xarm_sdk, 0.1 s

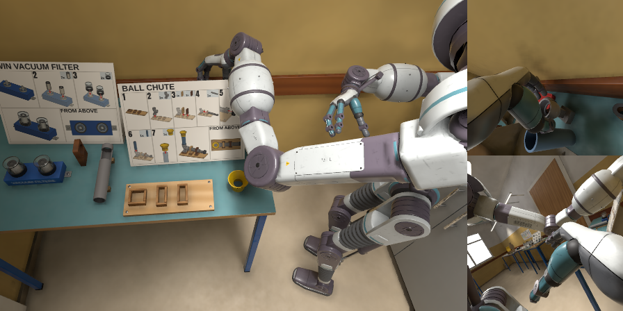R 183 -75 1000, -52 79 -32, 70 61 37, 119, tips 21 -14 152, 30 130 154, 6 130 154. L 726 -137 920, 8 23 -97, -96 28 -1, 65, tips 22 -16 153, 30 -100 155, 6 -101 154. Base. Camera 287 729 1803, 21 -54 -81, -91 -42 5
right.set_servo_cartesian([183.4, -74.9, 999.6, 130.5, -60.8, 176.6])
right.set_gripper_position(850)
right.move_thumb(21.3, -13.6, 151.9)
right.move_index(29.9, 129.7, 153.6)
right.move_middle(5.8, 130.3, 154.5)
left.set_servo_cartesian([726.1, -136.6, 920.0, -179.2, 14.0, -106.1])
left.set_gripper_position(461)
left.move_thumb(21.5, -15.7, 153.2)
left.move_index(29.7, -100.2, 154.6)
left.move_middle(6.0, -101.0, 154.4)
base.move(0.0, 0.0, 0.0)

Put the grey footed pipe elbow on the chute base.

right.set_servo_cartesian([183.6, -74.7, 999.1, 130.6, -61.0, 176.6])
right.move_thumb(21.2, -13.5, 151.9)
right.move_index(30.0, 129.5, 153.6)
right.move_middle(5.7, 130.2, 154.5)
left.set_servo_cartesian([726.2, -136.5, 917.7, -179.3, 14.0, -106.2])
left.set_gripper_position(462)
left.move_thumb(21.6, -15.8, 153.2)
left.move_index(29.7, -100.4, 154.7)
left.move_middle(6.0, -101.2, 154.4)
base.move(0.1, 0.0, 0.0)
